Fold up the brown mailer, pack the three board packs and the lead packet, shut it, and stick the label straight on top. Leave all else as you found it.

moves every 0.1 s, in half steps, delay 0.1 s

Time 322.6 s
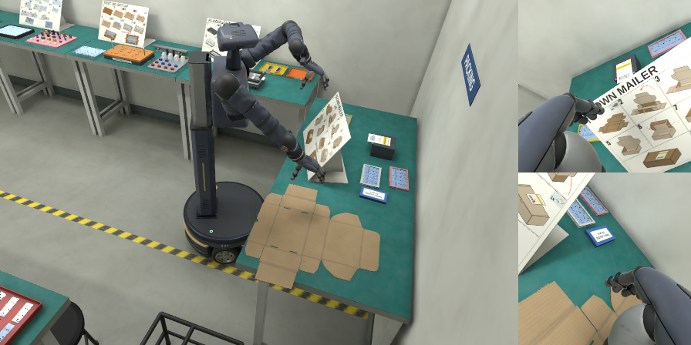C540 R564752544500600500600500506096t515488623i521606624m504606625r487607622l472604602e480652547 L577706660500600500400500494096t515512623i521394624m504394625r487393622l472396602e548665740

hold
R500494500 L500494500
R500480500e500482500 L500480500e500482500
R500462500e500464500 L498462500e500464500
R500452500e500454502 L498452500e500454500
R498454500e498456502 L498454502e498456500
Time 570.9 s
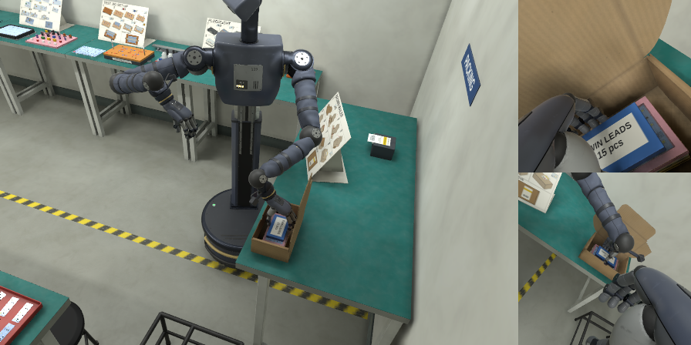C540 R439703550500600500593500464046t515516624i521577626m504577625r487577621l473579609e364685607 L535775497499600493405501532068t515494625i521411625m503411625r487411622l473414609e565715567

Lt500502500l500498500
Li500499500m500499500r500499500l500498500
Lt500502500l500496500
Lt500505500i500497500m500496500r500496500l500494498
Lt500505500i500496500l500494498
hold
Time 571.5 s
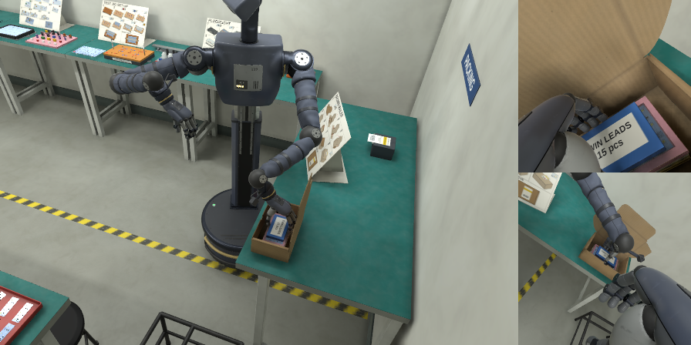C540 R439703550500600500593500464046t515516624i521577626m504577625r487577621l473579609e364685607 L535775497499600493405501531078t515499625i521407625m503406625r487406622l473409608e565715567

hold
hold
hold
L500454500
L500412502500502500500m501500500r500501500l500501500e528472484
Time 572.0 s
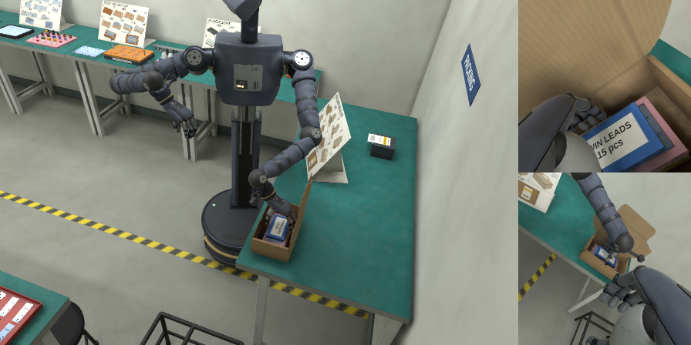C540 R439703550500600500593500464046t515516624i521577626m504577625r487577621l473579609e364685607 L535775497499600493405501531082t515501625i521405625m503405625r487404622l473404607e565715567

L496416508500516502500t500494500i500503500m501502500e540472488
L492440514502530504500t500498500m500504500r500503500l500501501e546482498
L492448520502536504500t500494500i500503500m500502500e548484504
L494448522500536502500t500486500i500508500m500505500r500504500l499500500e550484507
L496446528502536502500t500497500i500502500m500501500e550482507
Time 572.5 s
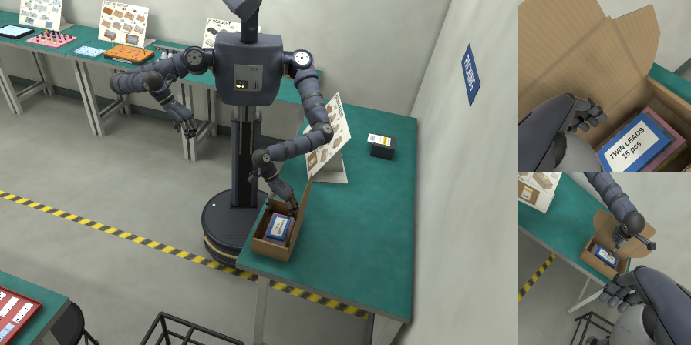C540 R439703550500600500593500464046t515516624i521577626m504577625r487577621l473579609e364685607 L533754501495600494416500554069t515493625i521410625m504408625r487408622l473407608e579708566

L496442532502536504500t500490500i500507500m500506500r500503500l500502501e550480509
L500438534502536504500t500505500i500499500m500502500e552476511
L506436538502536502500t500503500i500501500m500503500r500503500l500503501e552474513
L510432544502536502500e554472515
L512428548502536502500t500500499i500502500m500503500r500503500l500503500e556468517
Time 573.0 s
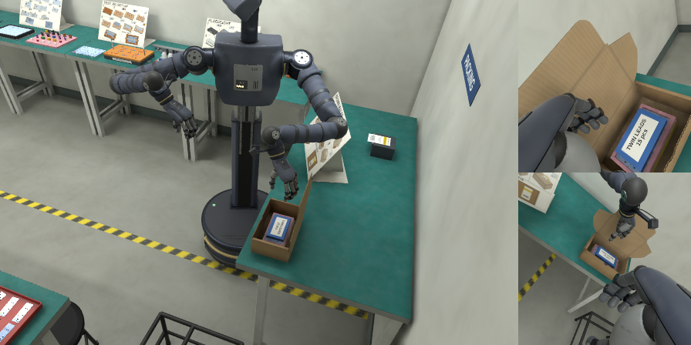C540 R439703550500600500593500464046t515516624i521577626m504577625r487577621l473579609e364685607 L533736511492600497439497579064t515492625i521413626m504413625r487412622l472411609e593701569

L517424554502536502500t500494500i500503500m500501500l500502500
L523420556502538500500t500499500m500503500r500503500l500503500
L527420556502538500500t500495500i500503500
L531426554502536502500t500488499i500507500m500505500r500504500l500503500
L530438544502536502500t500499500i500501500m500501500
